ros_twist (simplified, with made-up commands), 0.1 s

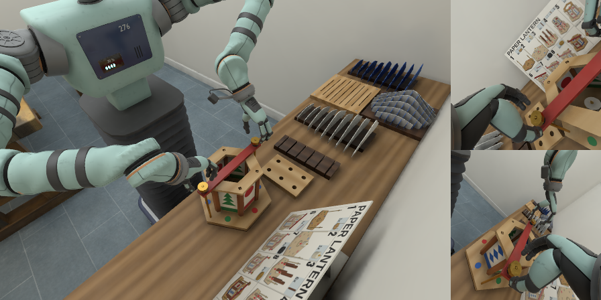R 491 -74 222, 1 2 -100, 8 100 2, 42, tips 13 12 104, 20 66 105, 5 67 105. L 482 148 222, 0 1 -100, -100 -3 0, 42, tips 13 -12 104, 20 -67 105, 5 -67 105. Base. Camera 785 -234 689, -51 44 -74, 70 71 -7

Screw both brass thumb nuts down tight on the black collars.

right_twist: {linear: {x: -0.044, y: -0.108, z: 0.093}, angular: {x: -0.04, y: 0.00, z: -0.51}}
right_gripper: {position: 0.042}
right_thumb: {thumb_x: 0.000, thumb_y: 0.000, thumb_z: 0.000}
right_index: {index_x: 0.000, index_y: 0.000, index_z: 0.000}
right_middle: {middle_x: 0.000, middle_y: 0.000, middle_z: 0.000}
left_twist: {linear: {x: -0.047, y: 0.108, z: 0.095}, angular: {x: -0.05, y: 0.03, z: -0.55}}
left_gripper: {position: 0.042}
left_thumb: {thumb_x: 0.000, thumb_y: 0.000, thumb_z: 0.000}
left_index: {index_x: 0.000, index_y: 0.000, index_z: 0.000}
left_middle: {middle_x: 0.000, middle_y: 0.000, middle_z: 0.000}
cmd_vel: {linear: {x: 0.000, y: 0.000}, angular: {z: 0.00}}
